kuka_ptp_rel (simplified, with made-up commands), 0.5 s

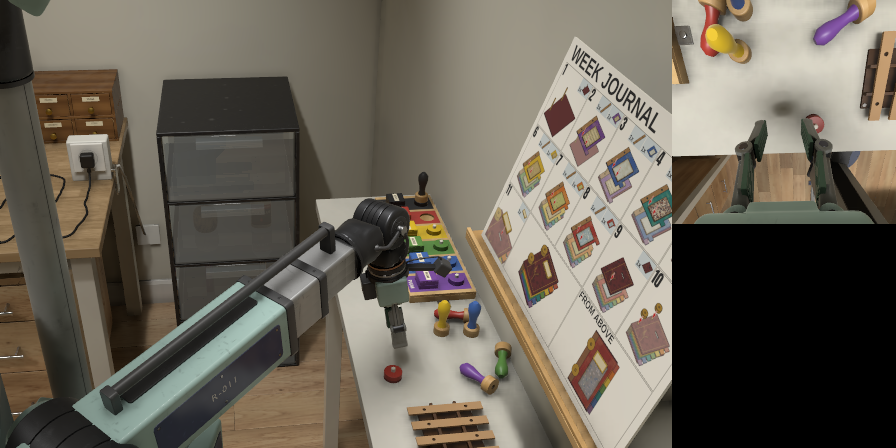R joints -58 96 57 58 -7 -88 43, 388 499 915, 17 5 -98, 27 -96 -1, 44. Torso joints 588. Base. Camera 402 -551 1788, -10 84 -53, 99 14 3

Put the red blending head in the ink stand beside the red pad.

PTP_REL {A1 1.61, A2 -0.97, A3 -12.3, A4 -12.3, A5 0.21, A6 1.15, A7 -1.48}
